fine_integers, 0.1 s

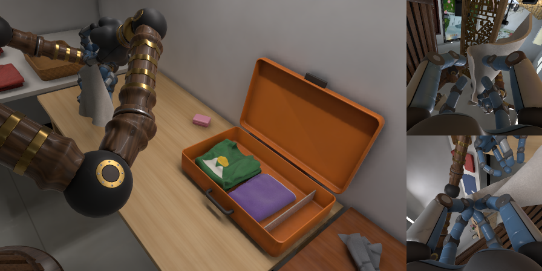R 559 32 445, -24 83 -50, -77 -48 -42, 4, tips 0 -14 175, 14 1 173, -5 10 174, -9 -4 172. L 568 112 253, -60 -80 6, 45 -40 -80, 52, tips 0 36 179, 36 0 179, 0 -36 179, -36 0 179. Base. Camera 248 -861 850, 52 59 -61, 79 -61 8
55911,3229,44483,-20410,8327,7850,422,0,-1402,17512,1383,103,17350,-538,980,17386,-940,-368,17204,56794,11247,25307,-12820,-17248,22894,5223,0,3572,17905,3596,14,17903,21,-3611,17906,-3601,11,17906,0,0,0

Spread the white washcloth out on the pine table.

55932,3214,44480,-20392,8346,7840,20,0,-48,16636,-887,-2,15872,-13,-1181,15829,785,18,15950,55745,10123,25414,-12309,-17004,22484,5131,0,3497,17905,3496,15,17903,21,-3609,17910,-3524,11,17907,1,-5,-2
